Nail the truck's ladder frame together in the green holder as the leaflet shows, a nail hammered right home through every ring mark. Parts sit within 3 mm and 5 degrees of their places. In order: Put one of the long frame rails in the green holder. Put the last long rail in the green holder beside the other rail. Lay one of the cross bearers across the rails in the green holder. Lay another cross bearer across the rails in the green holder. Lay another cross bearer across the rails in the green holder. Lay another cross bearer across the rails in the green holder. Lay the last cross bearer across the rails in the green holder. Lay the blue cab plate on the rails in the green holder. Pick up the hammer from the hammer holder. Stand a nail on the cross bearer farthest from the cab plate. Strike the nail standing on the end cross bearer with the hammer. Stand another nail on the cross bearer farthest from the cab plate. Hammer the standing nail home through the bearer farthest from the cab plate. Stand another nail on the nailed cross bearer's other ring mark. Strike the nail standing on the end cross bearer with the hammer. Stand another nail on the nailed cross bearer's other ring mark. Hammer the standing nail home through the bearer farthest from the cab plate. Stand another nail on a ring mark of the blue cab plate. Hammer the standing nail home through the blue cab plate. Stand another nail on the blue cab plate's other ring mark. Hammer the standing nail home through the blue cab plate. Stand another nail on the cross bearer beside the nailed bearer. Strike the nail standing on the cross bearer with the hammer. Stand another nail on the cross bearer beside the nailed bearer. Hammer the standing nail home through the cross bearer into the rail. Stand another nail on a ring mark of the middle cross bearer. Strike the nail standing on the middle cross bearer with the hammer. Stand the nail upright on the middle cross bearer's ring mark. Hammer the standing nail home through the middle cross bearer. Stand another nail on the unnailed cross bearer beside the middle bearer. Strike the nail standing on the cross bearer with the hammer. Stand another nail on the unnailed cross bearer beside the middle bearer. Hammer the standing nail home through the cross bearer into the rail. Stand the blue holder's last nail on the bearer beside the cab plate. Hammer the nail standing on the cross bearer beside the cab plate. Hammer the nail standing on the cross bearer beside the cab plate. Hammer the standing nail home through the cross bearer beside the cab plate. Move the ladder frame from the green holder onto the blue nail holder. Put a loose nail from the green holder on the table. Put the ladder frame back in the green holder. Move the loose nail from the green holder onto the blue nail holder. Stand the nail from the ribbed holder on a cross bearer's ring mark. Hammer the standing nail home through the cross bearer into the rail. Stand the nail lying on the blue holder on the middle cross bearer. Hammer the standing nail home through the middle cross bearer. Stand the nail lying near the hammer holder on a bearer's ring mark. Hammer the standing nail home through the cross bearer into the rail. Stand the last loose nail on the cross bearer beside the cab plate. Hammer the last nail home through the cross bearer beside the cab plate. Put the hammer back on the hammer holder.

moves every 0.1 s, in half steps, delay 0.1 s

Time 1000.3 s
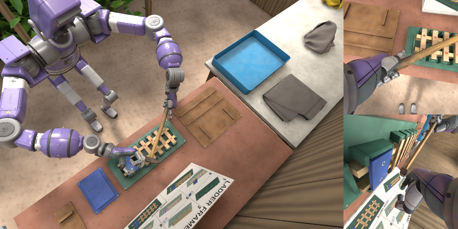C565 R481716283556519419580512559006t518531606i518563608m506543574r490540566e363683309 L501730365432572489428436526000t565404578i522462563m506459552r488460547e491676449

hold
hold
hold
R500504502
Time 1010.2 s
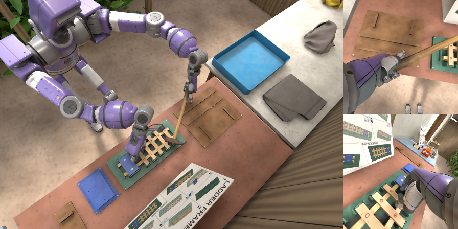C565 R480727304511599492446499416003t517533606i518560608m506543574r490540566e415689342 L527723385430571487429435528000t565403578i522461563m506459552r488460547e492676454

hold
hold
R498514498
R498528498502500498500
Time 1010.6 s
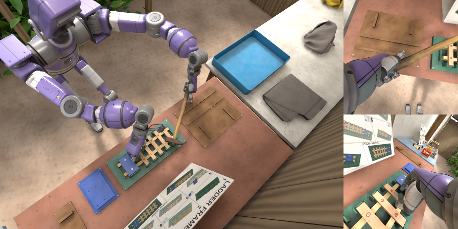C565 R480728304511599492446499416003t517533606i518560608m506543574r490540566e415689342 L526723385430571487429435528000t565403578i522461563m506459552r488460547e492676454

R498530498
R500522500
R500512502
hold
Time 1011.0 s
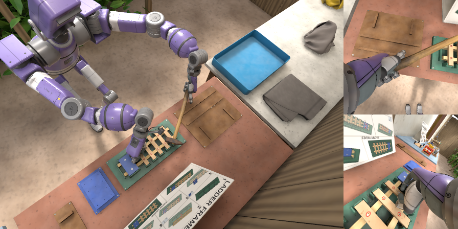C565 R480733304512599493446500416003t517533606i518560608m506543574r490540566e414692342 L526723385430571487429435528000t565403578i522461563m506459552r488460547e492676454

hold
hold
hold
R500502500
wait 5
Rt500501501i500499500
Rt500504500i500495500
hold
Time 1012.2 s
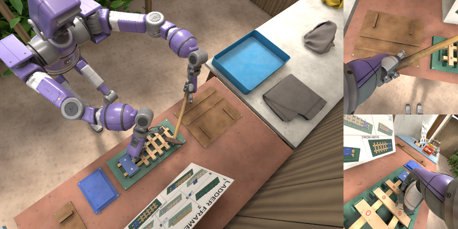C565 R480733304512599493446501416001t517535606i518559608m506543574r490540566e414692342 L526723385430571487429435528000t565403578i522461563m506459552r488460547e492676454

Ri501495500
Rt500502500i501495500
hold
Rt500502500i500496500
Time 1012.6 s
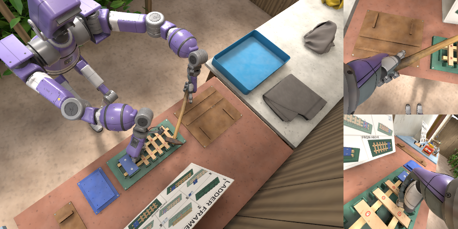C565 R480733304512599493446500416000t517538606i519553608m506543574r490540566e414692342 L526723385430571487429435528000t565403578i522461563m506459552r488460547e492676454

Rt500503500
hold
Rt500504500
Rt500500499
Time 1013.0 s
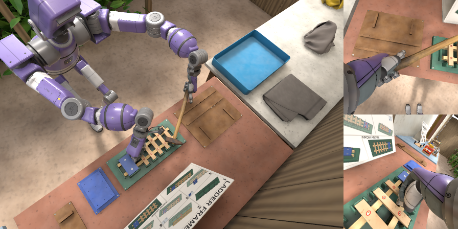C565 R480733304512599493446500416000t517540606i519552608m506543574r490540566e414692342 L526723385430571487429435528000t565403578i522461563m506459552r488460547e492676454

R500500500t501502498i501496498m500500498r500500498
Rt501503498m500500497r500500497
Ri501496498m500500497r500500497
Rm500500497r500500497
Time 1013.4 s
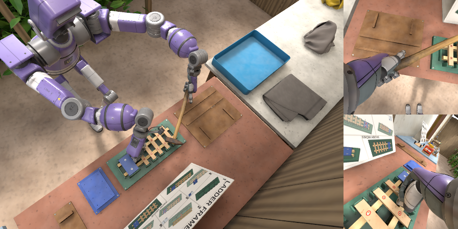C565 R480733304512599493446501416000t518540606i520551607m506543572r490540563e414692342 L526723385430571487429435528000t565403578i522461563m506459552r488460547e492676454

Rt500503499m500500497r500500497
R500502500t500502499i500498499m500500497
Rr500501498
Rm500501498
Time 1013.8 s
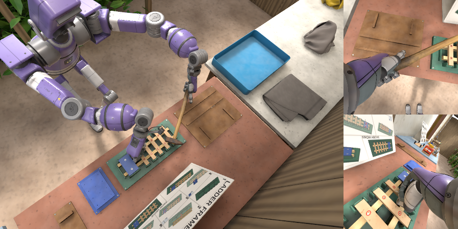C565 R480733304512599493446500416000t518540606i519551608m506543568r490541560e414692342 L526723385430571487429435528000t565403578i522461563m506459552r488460547e492676454

Rm500501499r500501500
hold
hold
R500494500
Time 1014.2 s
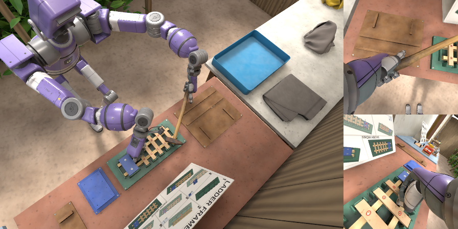C565 R480733304512599493446500416000t518540606i519551608m506544567r490542560e414692342 L526723385430571487429435528000t565403578i522461563m506459552r488460547e492676454

R498488500t500503499i500497499r500500499
R498484500i500498499m500500499
R500482500t500502499
R500478500m500500501r500500501
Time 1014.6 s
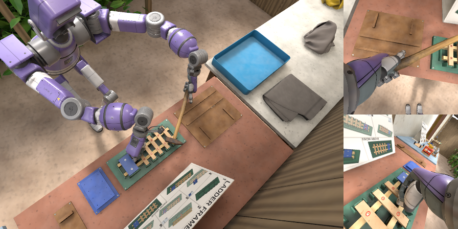C565 R480730304512599493446501416000t517540606i519551608m506544567r490542559e414691341 L526723385430571487429435528000t565403578i522461563m506459552r488460547e492676454

R500478500
R500486500
hold
hold
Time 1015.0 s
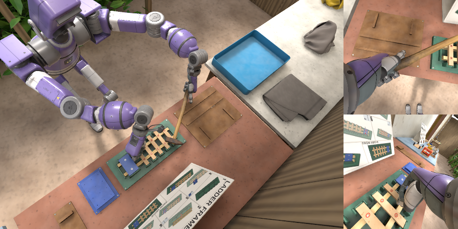C565 R480727304512599493446501416000t517540606i519551608m506544568r490542560e415689341 L526723385430571487429435528000t565403578i522461563m506459552r488460547e492676454

hold
R485480488498498502500
R473464475498494504500
R473466471493484509500
R483476476488476515500
